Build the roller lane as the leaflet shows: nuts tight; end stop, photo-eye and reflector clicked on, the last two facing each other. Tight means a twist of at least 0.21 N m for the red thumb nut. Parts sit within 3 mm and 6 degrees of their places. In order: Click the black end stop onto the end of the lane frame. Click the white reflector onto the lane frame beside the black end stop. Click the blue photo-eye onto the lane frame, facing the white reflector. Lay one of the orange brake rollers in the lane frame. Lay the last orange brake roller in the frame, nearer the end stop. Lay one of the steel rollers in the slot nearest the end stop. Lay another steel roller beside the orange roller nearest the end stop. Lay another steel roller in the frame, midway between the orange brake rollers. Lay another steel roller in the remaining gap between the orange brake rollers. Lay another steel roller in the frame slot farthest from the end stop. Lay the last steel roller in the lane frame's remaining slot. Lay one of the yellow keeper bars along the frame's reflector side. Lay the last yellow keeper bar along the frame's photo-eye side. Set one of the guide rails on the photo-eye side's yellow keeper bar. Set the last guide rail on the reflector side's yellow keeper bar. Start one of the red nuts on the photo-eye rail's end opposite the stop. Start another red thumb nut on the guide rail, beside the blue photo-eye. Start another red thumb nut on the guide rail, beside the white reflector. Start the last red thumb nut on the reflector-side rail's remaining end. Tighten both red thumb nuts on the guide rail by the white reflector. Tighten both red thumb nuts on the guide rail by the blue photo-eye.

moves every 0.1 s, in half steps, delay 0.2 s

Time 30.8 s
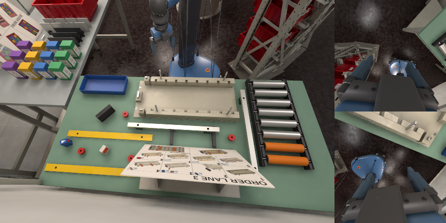C565 R486650412500600500410500456094e507610487 L703623413500600500410500456094e652570474

hold
B501498499
B504492496
B509484493
B513476489
B517469485
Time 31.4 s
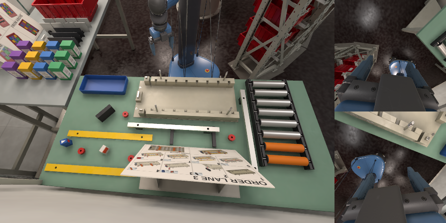C565 R483649411500600499410499457094e504610484 L701623409500600499410499457094e649570470

B521462482
B524456480
B526452478
B527448476
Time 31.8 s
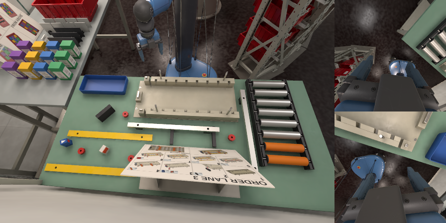C565 R465650398500600500408500462094e491610471 L682623385500600500407500462094e635570449

B529444474
B531441472
L496498498 B531440472
B531440472
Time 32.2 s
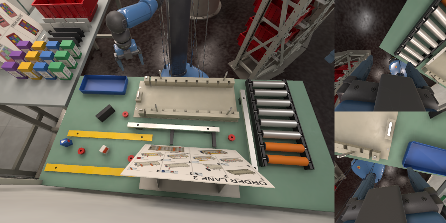C565 R438650383500600500405500469094e470610454 L654623353500600500405500470094e611570420

B531442473
B530444474
B528447475
B526451477
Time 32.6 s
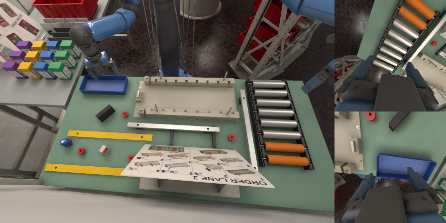C565 R408651368500600500403500478094e446610437 L620623320500600500402500478094e584570391

B524456479
B521461482
B517468485
B513475488
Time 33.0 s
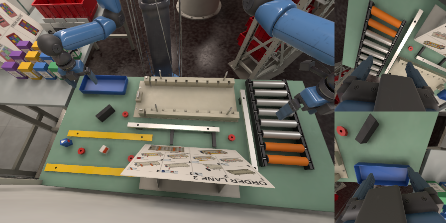C565 R384651359500600500401500484094e427610425 L593623297500600500401500484094e561570370

B510483492
B505491496
hold
hold
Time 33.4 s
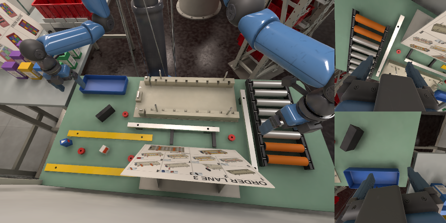C565 R374651356500600500401500487094e419610421 L581623288500600500401500487094e552570363

hold
hold
hold
hold
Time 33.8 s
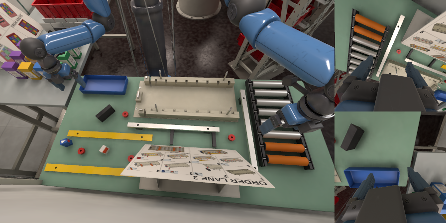C565 R375650357500600500401500487094e419610421 L582623289500600500401500487094e552570363

hold
hold
hold
R520498489500512500460
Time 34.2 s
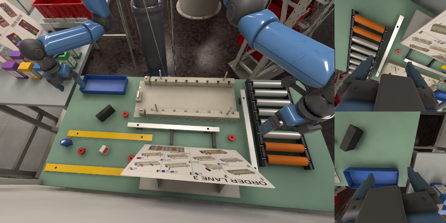C565 R374650356500600500401500487094e419610421 L581623288500600500401500487094e552570363

R541500473500528500460
R562504458500544500460
R581508446500558500500
R594508440500564500460
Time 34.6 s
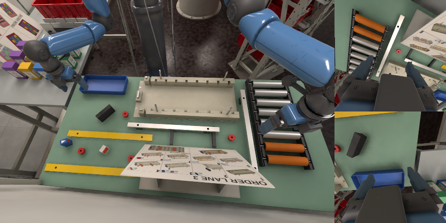C565 R383651351499600500400499507086e418610421 L582623289500600500401500487094e552570363

R598506438499566499473
R594506440499564499500
R584510446499558499500
R552524465499538499500
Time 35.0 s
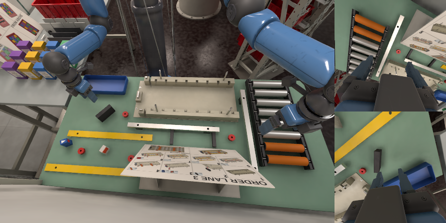C565 R404652338499600501416499554044e416610415 L582623289500600500401500487094e552570363

R522540485499516499500
R506534497
R499516501
R499504501499500499500
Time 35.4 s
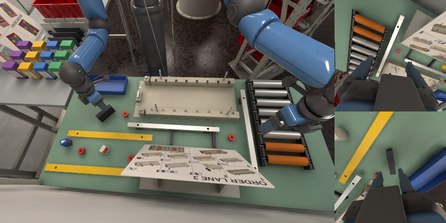C565 R412659333499600500427499568044e417610413 L582623289500600500401500487094e552570363

hold
hold
R487518495500502500500
R476536492500504500500
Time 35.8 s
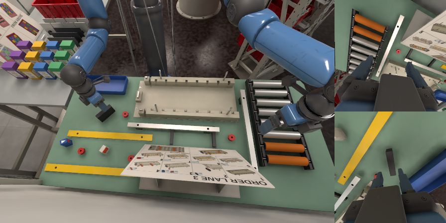C565 R412660333500600500427500568044e417610413 L582623289500600500401500487094e552570363

R482546495500504500500
R493550498
R500548500
R501538501
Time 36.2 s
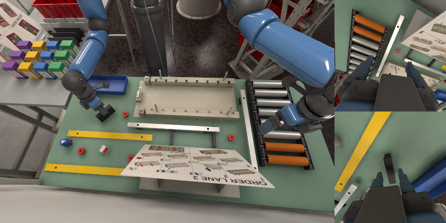C565 R408670332500600500428500570044e416610412 L582623289500600500401500487094e552570363

R501520501
hold
hold
hold
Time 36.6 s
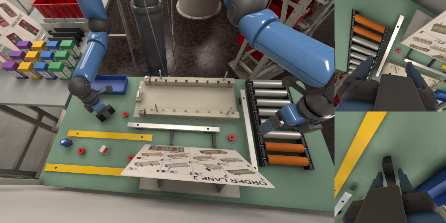C565 R409675332500600500428500570044e416610412 L582623289500600500401500487094e552570363

hold
hold
R499498501
hold
hold
hold
R500500500500500500467
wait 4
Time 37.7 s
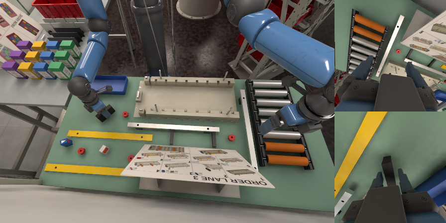C565 R408675332500600500428500570031e416610412 L582623289500600500401500487094e552570363

hold
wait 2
R500472500
R501442501
R514418509500494500500
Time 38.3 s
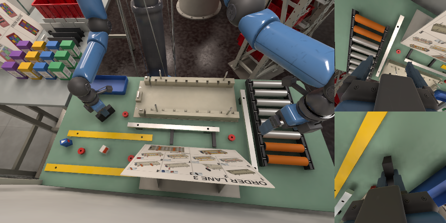C565 R408674332500600500428500570021e416610412 L582623289500600500401500487094e552570363

R533408521500484500500
R568444541500468500500
R601488559501456499500
R615502568501450499500
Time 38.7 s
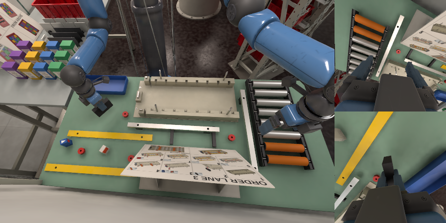C565 R414657335499600499422500563021e417610417 L581623289500600500401500487094e552570363

R618496568501448499500
R614486566501448499500
R607484562501452499500
R576510544501464499500
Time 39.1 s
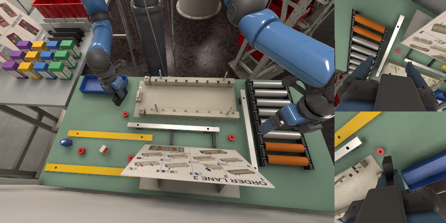C565 R439656350499600500404499529021e414610426 L582623289500600500401500487094e552570363

R542538524501480499500
R518536511500492497500
R506520503
R501508501
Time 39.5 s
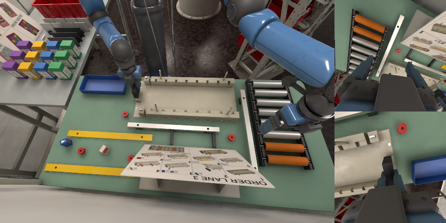C565 R453659359499600500400499507021e412610427 L582623289500600500401500487094e552570363

hold
hold
R500500500
hold
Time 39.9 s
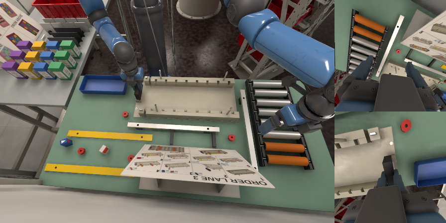C565 R453661359500600500400500507021e412610427 L582623289500600500401500487094e552570363

hold
R492498497501500499500
R485498492
R486498494500502497500
R492498497
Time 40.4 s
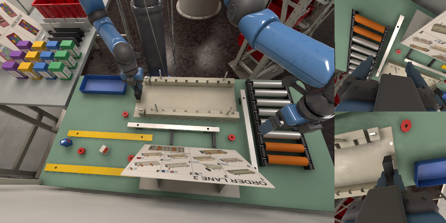C565 R452661358501600500400501507021e412610427 L582623289500600500401500487094e552570363

hold
hold
hold
R497502500
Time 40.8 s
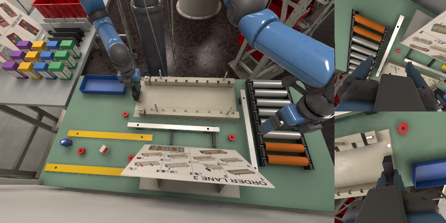C565 R450661357502600500400502508021e412610428 L582623289500600500401500487094e552570363

R496504498499500499500
R496508498
R497510500
R499510501
R499510501
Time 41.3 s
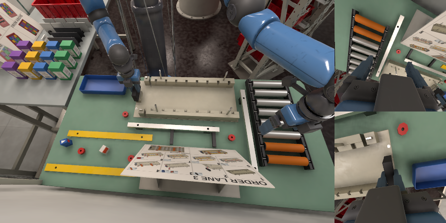C565 R450663357502600500400502508021e412610429 L582623289500600500401500487094e552570363

R497512500
R497512500
R497512500
R497512500
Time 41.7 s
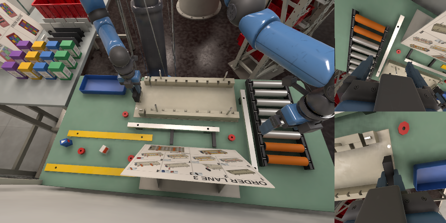C565 R450665357503600500400503508021e412610429 L582623289500600500401500487094e552570363

R497510500
R497514500
R496516498
R496500498
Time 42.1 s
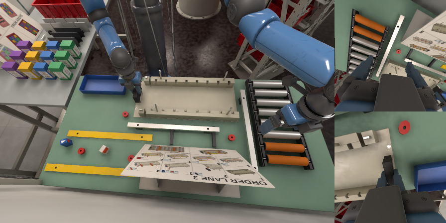C565 R450666357502600500400502508021e412610428 L582623289500600500401500487094e552570363

hold
hold
hold
hold
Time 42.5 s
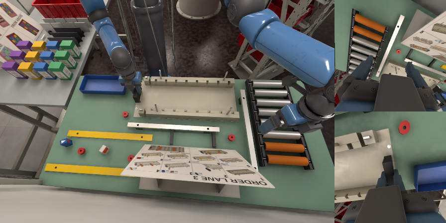C565 R450666357502600500400502508021e412610429 L582623289500600500401500487094e552570363

hold
R496498498
R497498500
hold
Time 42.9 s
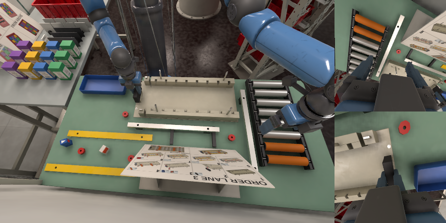C565 R450666357502600500400502508021e412610428 L582623289500600500401500487094e552570363

hold
hold
R499498499500500500517
R499500499
hold
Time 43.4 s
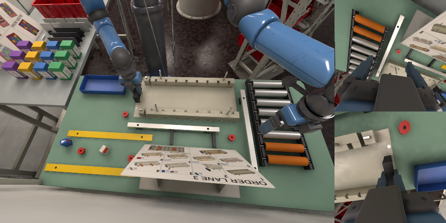C565 R450666357502600500400502508021e412610428 L582623289500600500401500487094e552570363

hold
hold
hold
hold
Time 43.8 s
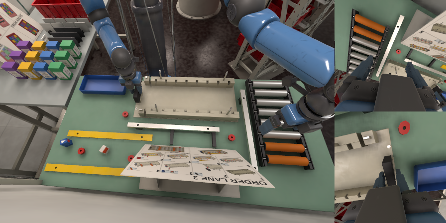C565 R450666357502600500400502508038e412610428 L582623289500600500401500487094e552570363

hold
hold
R501500501
hold
R501500501
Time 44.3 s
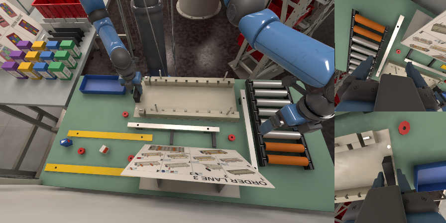C565 R450666357502600500400502508038e412610428 L582623289500600500401500487094e552570363

hold
hold
R500470500
R496442493500502500503
R479440457500508500500
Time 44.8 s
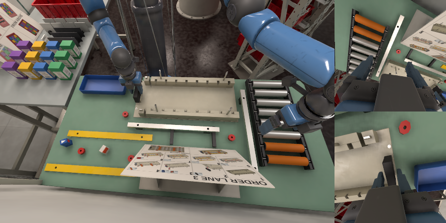C565 R451663357502600500400502508038e412610428 L582623289500600500401500487094e552570363

R460454419501514501500
R447482393501520501500
R441506378501522501500
R437510373500524503500
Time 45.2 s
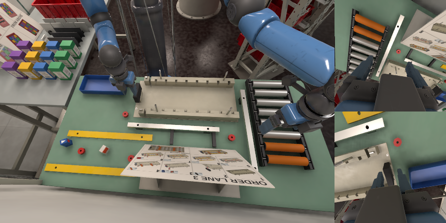C565 R443654342502600500402502518041e418610417 L582623289500600500401500487094e552570363

R435504372499524501500
R437496373499522501500
R437490373500524503500
R438488375500524503500
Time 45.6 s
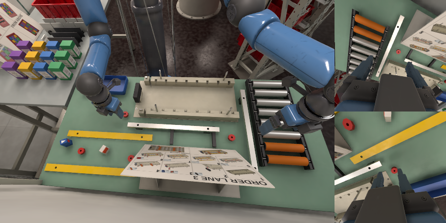C565 R429655313501600500406501535041e420606392 L582623289500600500401500487094e552570363

R441490380497522503500
R455516411499516501500
R472540444499510501500
R488536476
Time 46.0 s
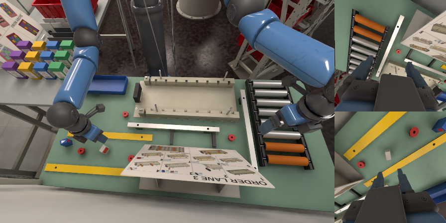C565 R417655289500600501413500549041e417595368 L582623289500600500401500487094e552570363

R497520494
R501510501
hold
hold
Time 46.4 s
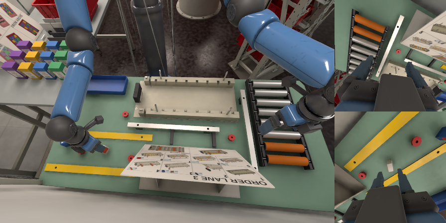C565 R416661285500600500414500551041e417593365 L582623289500600500401500487094e552570363

hold
hold
hold
R499518499
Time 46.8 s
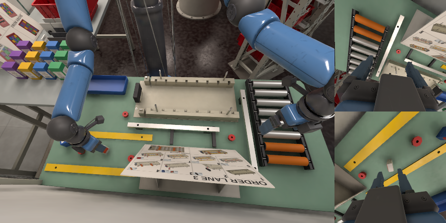C565 R416661285500600500414500551041e417593365 L582623289500600500401500487094e552570363

R499538499
R499548499
R499548499
R500544500
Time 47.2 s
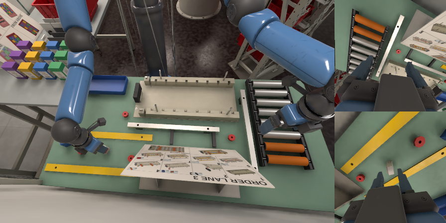C565 R416668285500600500414500551041e417591363 L582623289500600500401500487094e552570363

R500536500
R500518500
hold
hold
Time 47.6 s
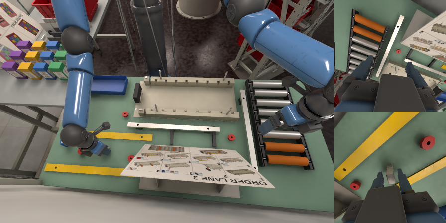C565 R416676285500600500414500551041e416589360 L582623289500600500401500487094e552570363

hold
R500500500500500500468
hold
hold
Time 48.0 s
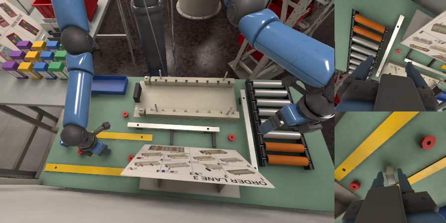C565 R416676285500600500414500551041e416589360 L582623289500600500401500487094e552570363

hold
hold
hold
hold
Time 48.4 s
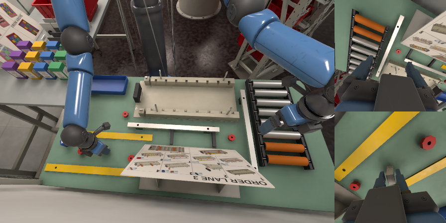C565 R416676285500600500414500551018e416589360 L582623289500600500401500487094e552570363

hold
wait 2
R500470500
R501438501500496500500
R509414513500484500500
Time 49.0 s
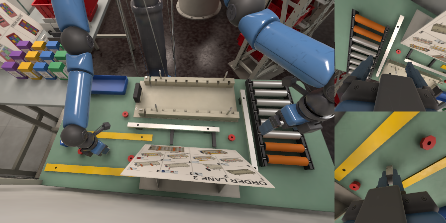C565 R416673285500600500414500551017e416590361 L582623289500600500401500487094e552570363

R522402526501470499500
R541428547501444499500
R559466566501420501500
R567486575501410501500
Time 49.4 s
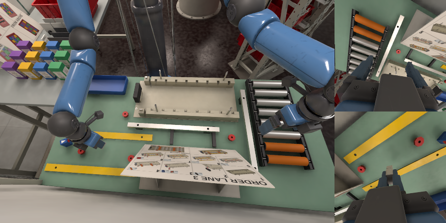C565 R421655290500600499404501528017e418597371 L582623289500600500401500487094e552570363

R567490575503408500500
R567490575501406499500
R567488575501406499500
R567486575503408500500
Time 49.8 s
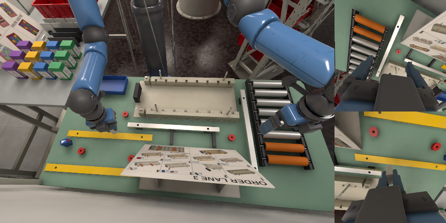C565 R435652307500600499409500459017e422604386 L582623289500600500401500487094e552570363

R567484575500408500500
R565488573500408500500
R563494570503412500500
R548520554501434499500
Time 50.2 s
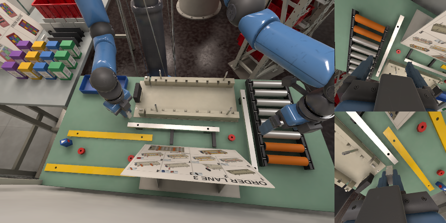C565 R449649323500600499457499410017e424608398 L582623289500600500401500487094e552570363

R529546534501460499500
R514542515501480499500
R504524504
R500510500
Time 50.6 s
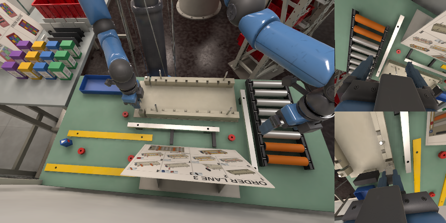C565 R457656332500600500492500400017e424609404 L582623289500600500401500487094e552570363

hold
R500500500
hold
hold
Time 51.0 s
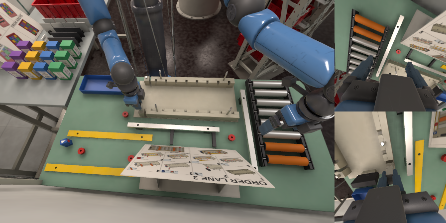C565 R457658332500600500492500400017e424609404 L582623289500600500401500487094e552570363

hold
R500502500
R500506500
R499508501499500501500
R499508501
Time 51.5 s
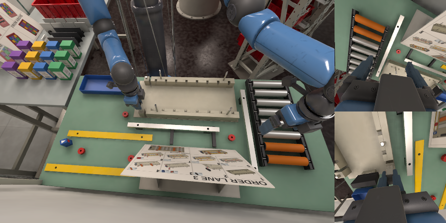C565 R457658332500600500492500400017e424609404 L582623289500600500401500487094e552570363

R501510501
R500510500
R500510500
R500510500
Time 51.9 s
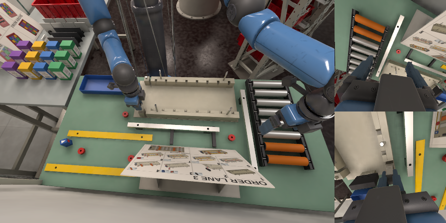C565 R457660332500600500492500400017e424609404 L582623289500600500401500487094e552570363

R499510501
R499510501
R499510501
R500510500
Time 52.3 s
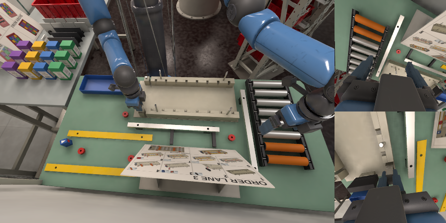C565 R457663332500600500492500400017e423609405 L582623289500600500401500487094e552570363

R500510500
hold
hold
hold
